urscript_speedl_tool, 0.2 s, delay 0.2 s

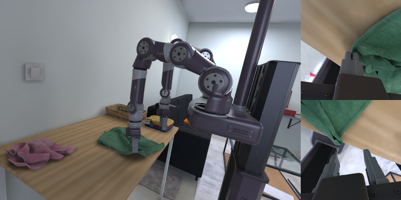R 132 339 889, 9 100 -2, -18 3 98, 50. L -21 402 673, 12 99 -7, -10 9 99, 2. Base. Camera 463, 3 19 98, 99 -14 0

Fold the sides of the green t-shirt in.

speedl(in_tool([0.014, -0.077, 0.081, 0.01, -0.03, -0.70]), a=5) # right
rq_move(119) # right
speedl(in_tool([0.000, 0.000, 0.000, 0.00, 0.00, 0.00]), a=5) # left
rq_move(246) # left
set_base([0.000, 0.000, 0.00])
